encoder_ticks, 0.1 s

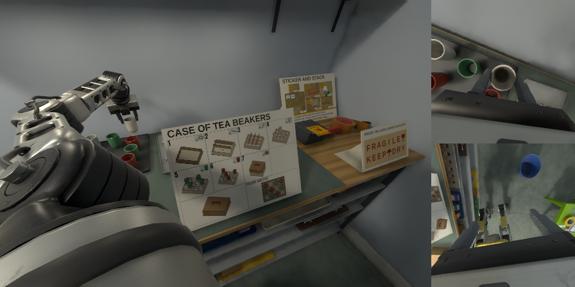R joints 139 45 -108 108 -53 98 -121, 358 -185 348, 0 0 -100, 0 -100 0, 110. L joints 114 105 -105 54 -112 72 31, 178 833 132, 7 40 -91, 99 -16 0, 51. Torso joints 389. Base. Head 52 36. Camera 94 69 475, 49 63 -59, 79 -61 0
3632,2565,821,3273,1449,3162,675,110,3350,3246,852,2663,770,2872,2405,51,389,0,0,2048,2641,2462

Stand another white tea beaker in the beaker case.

3634,2565,822,3270,1451,3165,674,110,3361,3262,922,2734,741,2939,2358,46,387,0,0,2048,2640,2462
